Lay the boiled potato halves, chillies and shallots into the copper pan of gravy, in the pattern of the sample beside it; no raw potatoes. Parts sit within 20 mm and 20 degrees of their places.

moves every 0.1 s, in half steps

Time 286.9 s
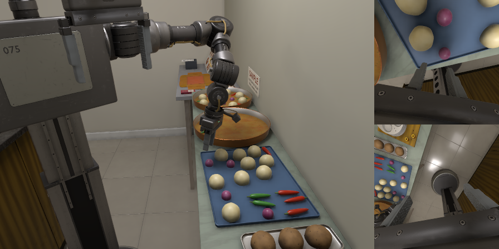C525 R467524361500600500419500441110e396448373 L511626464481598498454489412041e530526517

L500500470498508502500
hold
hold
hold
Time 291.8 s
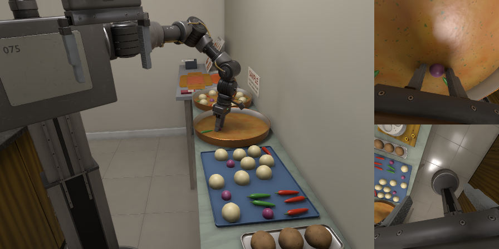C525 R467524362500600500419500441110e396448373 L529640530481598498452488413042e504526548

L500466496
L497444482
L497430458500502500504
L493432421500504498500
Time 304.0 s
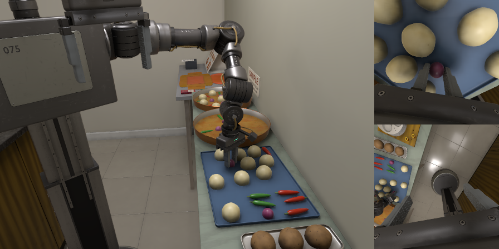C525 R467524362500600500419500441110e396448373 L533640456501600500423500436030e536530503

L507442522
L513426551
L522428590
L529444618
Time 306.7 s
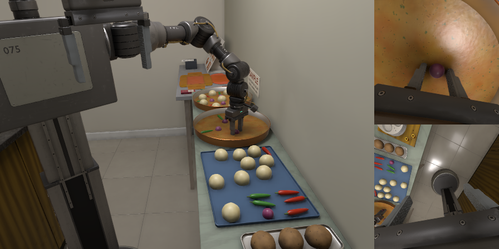C525 R467524362500600500419500441110e396448373 L549641519500600500423500436043e512527541

L498470496
L499446482
L499432460500500500503
L501434422500504500500
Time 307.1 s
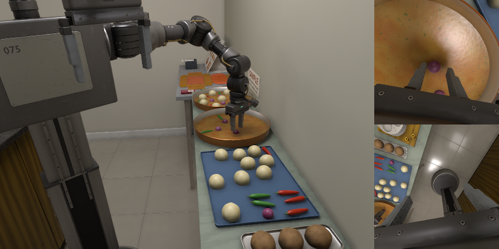C525 R467524362500600500419500441110e396448373 L549632516500600500423500436043e509525544

L499446388500508500500
L503464362500514500500
L503480354500516500500
L501494352502518500500
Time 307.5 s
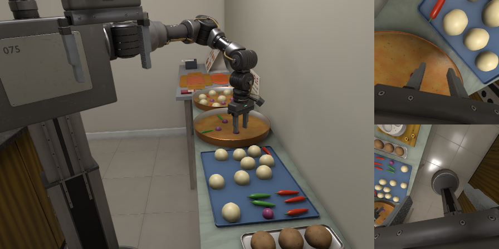C525 R467524362500600500419500441110e396448373 L549624493500600500419500442046e517524535

L499502354500518500500
L499504356500520500500
L499504356500520500500e568500380
L499504354500522500500e558498373
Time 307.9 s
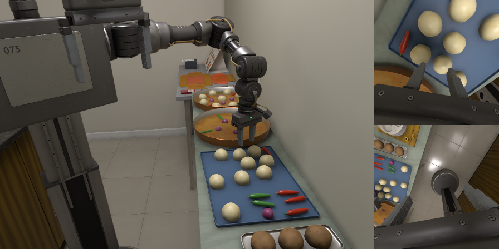C525 R467524362500600500419500441110e396448373 L549625469500600500413501451046e531526515

L501504352500522500500
L501506354500522500500
L499506356500520500500
L499504356498520500500
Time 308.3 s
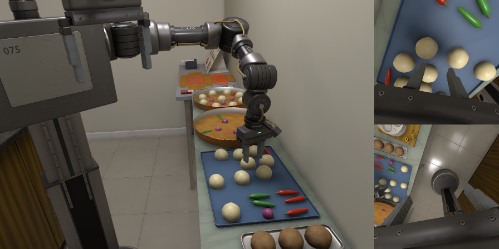C525 R467524361500600500419500441110e396448374 L549626438500600501406501465046e539526489

L499504358498518500500
L499504356498518500500e501506360
L501504358500516500500e491506355
L501504366500514500500e483506363
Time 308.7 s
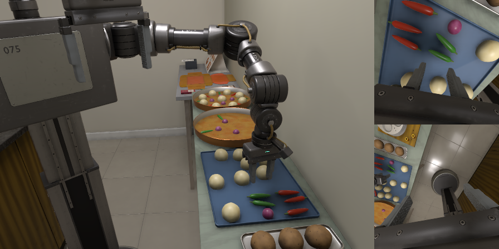C525 R467524362500600500419500441110e396448373 L549627410500600500403500477046e540527462

L500502382500510500500
L500500412
L500500444498504498500
L502500476
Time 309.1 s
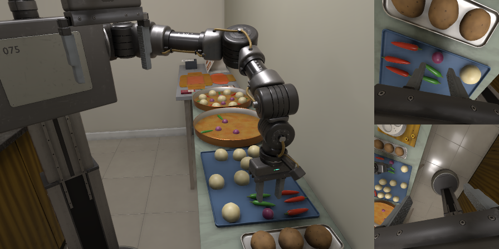C525 R467524361500600500419500441110e396448373 L549627392500600500402500481046e536529444

L501500492
L500500500500500500500
hold
hold
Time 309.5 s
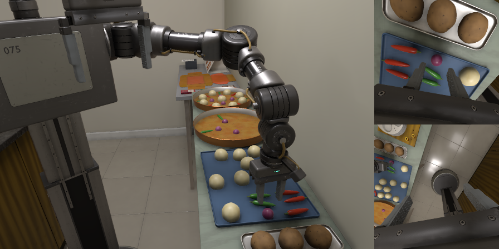C525 R467524362500600500419500441110e396448373 L550627391500600500402500482046e535529443

L500510500
L500524502500502500500
L500542502
L500552502
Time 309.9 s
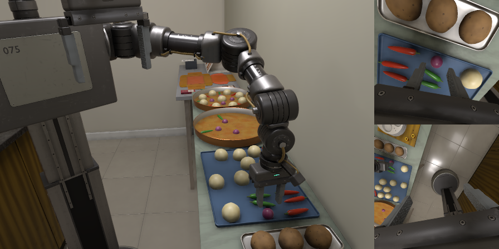C525 R467524362500600500419500441110e396448373 L549630391500600500402500483046e535532442

L500552500
L500540498500500500497
L500526498500500500496
L500514500
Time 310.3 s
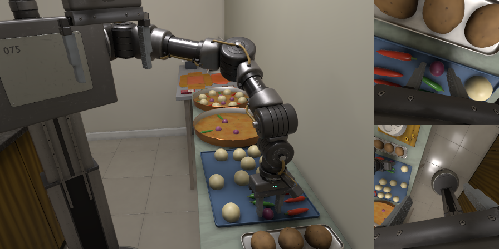C525 R467524362500600500419500441110e396448373 L550639391500600500401500483046e533537440

L498508502500500500497
hold
L500500500500500500497
hold
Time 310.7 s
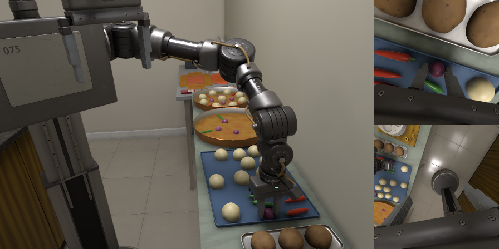C525 R467524362500600500419500441110e396448373 L550641391500600500401500483036e533538440

L500498498500500500497
hold
L500498500500500500497
hold
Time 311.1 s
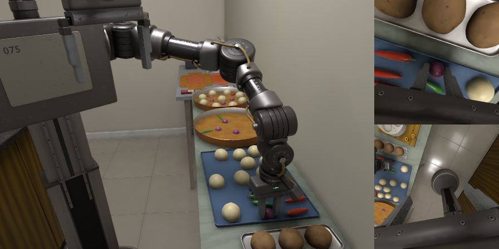C525 R467524362500600500419500441110e396448373 L550641391500600500401500483031e533538440

hold
hold
L498486500
L500468504
L500442524
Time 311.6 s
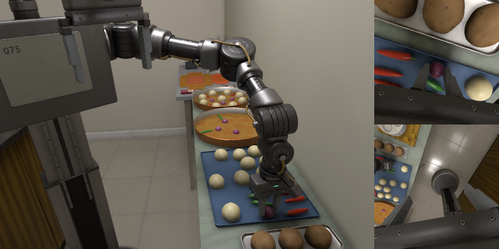C525 R467524362500600500419500441110e396448373 L550639391500600500401500483030e534536440

L503426554e528442570
L506428591
L508442621
L509466641
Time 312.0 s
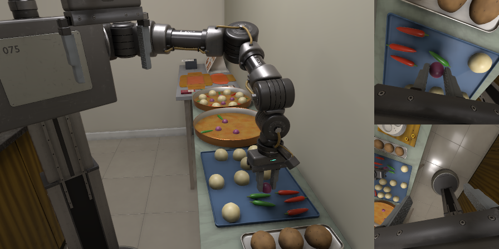C525 R467524361500600500419500441110e396448373 L551626406500600500401500483030e539527458

L509480645
L509494647
L509498647
L509500647
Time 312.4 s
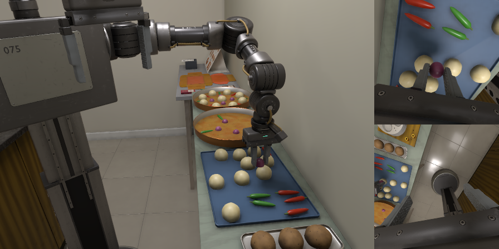C525 R467524362500600500419500441110e396448373 L553623434500600500401500483030e540525485

L507500647
L509500647
L509500645
L509500645
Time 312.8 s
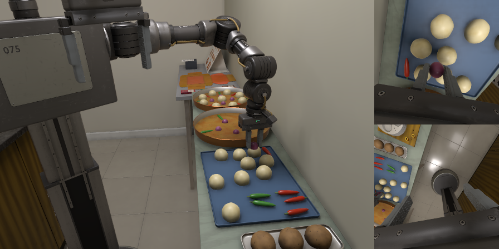C525 R467524362500600500419500441110e396448373 L554623462500600500401500483030e533525510

L509500645
L509500645
L509500645e434506590
L509500647
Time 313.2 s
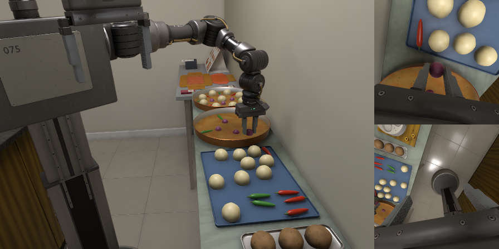C525 R467524362500600500419500441110e396448373 L556623489500600500401500483030e522525530

L509500647
L509502647500500500500
L509510645e453502547
L509526639e466506532
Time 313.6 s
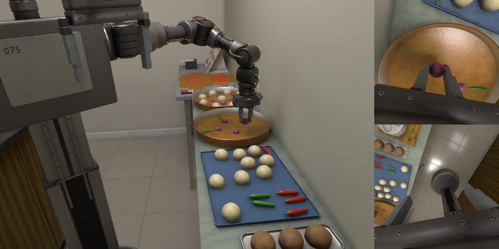C525 R467524362500600500419500441110e396448373 L558624517500600500401499483030e511525542

L508544629
L506556599
L506560567
L504554532
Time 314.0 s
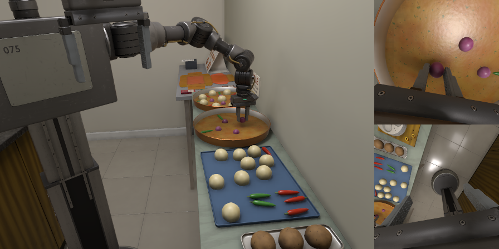C525 R467524362500600500419500441110e396448373 L559632536499600499401499483030e510527543

L503542514
L500526504
L498516500500500500512e513496487
L498508498e509490489
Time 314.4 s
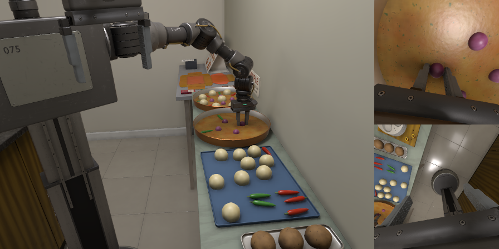C525 R467524362500600500419500441110e396448373 L560640539500600500401500483030e513528540

hold
hold
hold
hold
L500486500
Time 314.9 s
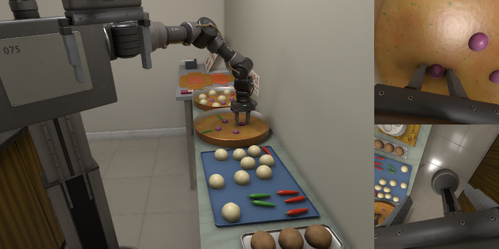C525 R467524362500600500419500441110e396448373 L560641539500600500401500483042e514527539

L498470498e491484511
L497448484
L496434464500504500484
L495432428500516500500
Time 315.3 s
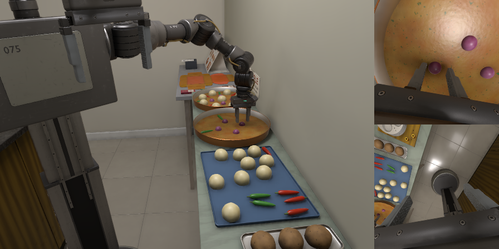C525 R467524362500600500419500441110e396448373 L559632536500600500401500483042e511524542

L493442393500530502500
L492462367500542504500
L491480357502550504500
L491494355500556504500
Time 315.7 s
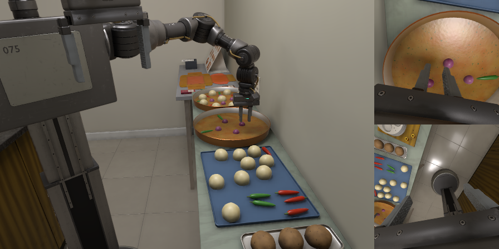C525 R467524362500600500419500441110e396448373 L558624514498600500400498508026e514522539

L489498357500562506500
L489502359498566506500
L489502357498570506500
L489502357498572506500
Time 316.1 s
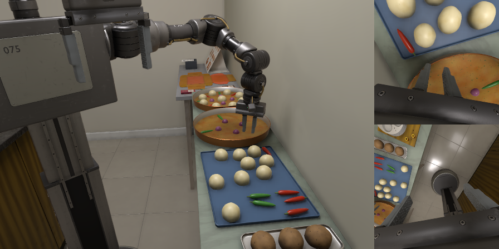C525 R467524362500600500419500441110e396448373 L556624487495600501413495549026e525524526

L489502357497572508500
L489504357496574508500e555512389
L489504357496574508500
L491504359494572506500
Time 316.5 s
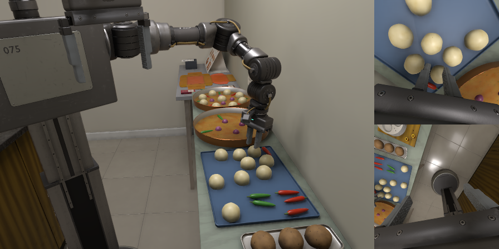C525 R467524362500600500419500441110e396448373 L554625460491600502446493584026e535527505

L489504359494570508500
L489504359494566508500
L489504357494564506500
L489506359494560506500
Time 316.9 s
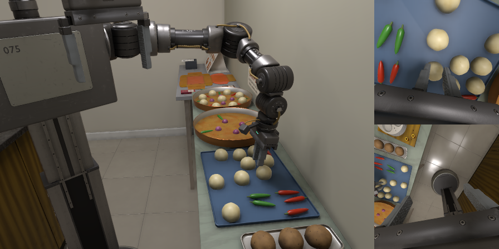C525 R467524362500600500419500441110e396448373 L552626436488599503483495598026e540529480

L489504361494554506500
L490504371494544504500
L491502387496534502500
L493502417496524502500
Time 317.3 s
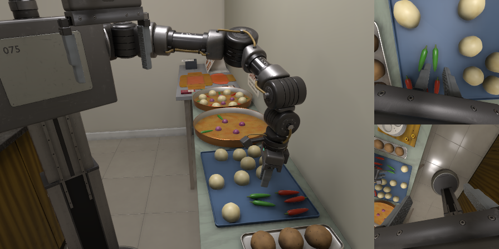C525 R467524361500600500419500441110e396448373 L550627408485599504520499598026e538531455

L495500446498514502500
L500500474
hold
hold
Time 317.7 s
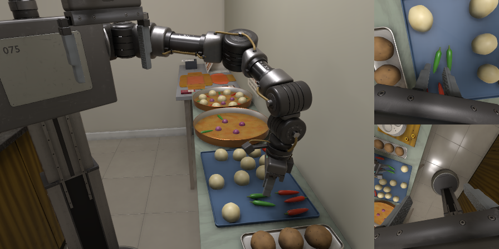C525 R467524361500600500419500441110e396448373 L550627401485599504526500597026e536532447

hold
hold
L500510500500502500500
L502524500
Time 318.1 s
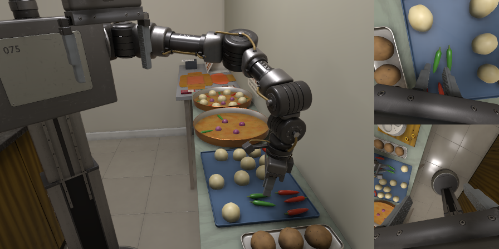C525 R467524362500600500419500441110e396448373 L550627401485599504526500597026e536532447

L502544500
L502556500
L500554500
L500542502500500498497
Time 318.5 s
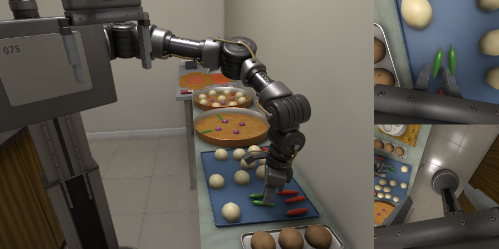C525 R467524362500600500419500441110e396448373 L550637401485599504527500596026e535538444

L498526500500500498496
L498516502
L500506500500500500497
hold
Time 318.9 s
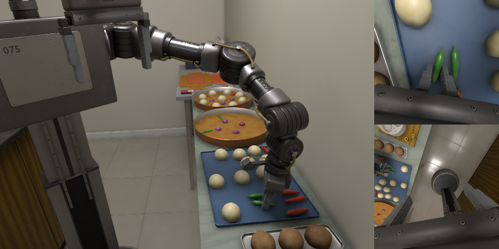C525 R467524362500600500419500441110e396448373 L550640401485599504527500596019e534540443

L500500500500500500497
hold
L500500500500500500497
hold
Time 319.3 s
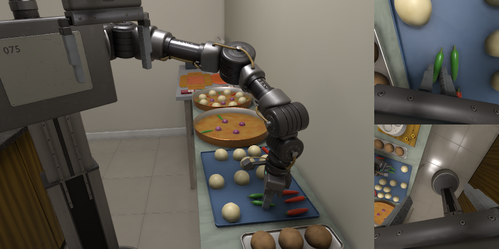C525 R467524362500600500419500441110e396448373 L550641401485599504527500596014e534540443

hold
hold
L498484500e504482506
L500466504
L500438526498496500500
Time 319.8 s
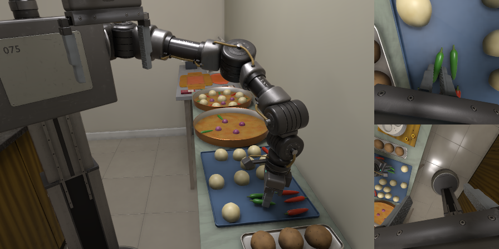C525 R467524362500600500419500441110e396448373 L550639401485599504527500596014e535538444

L502424556500488500500
L506426595500462500500
L508444621500436500500
L511468639500412502500
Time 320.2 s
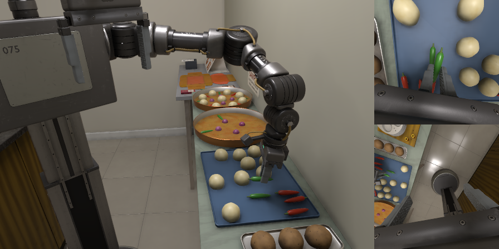C525 R467524361500600500419500441110e396448373 L551626413485599502512500599014e540530466

L513482639500402502500
L514494633500394502500
L514498623500394500500
L515500615500392500500
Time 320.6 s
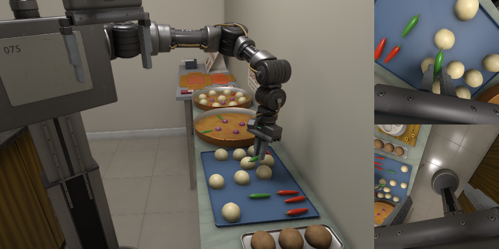C525 R467524362500600500419500441110e396448373 L554623441488599491442500582014e537529497

L517500611500392500500
L517500609500392500500
L519500609500394500500
L519498607500394500500
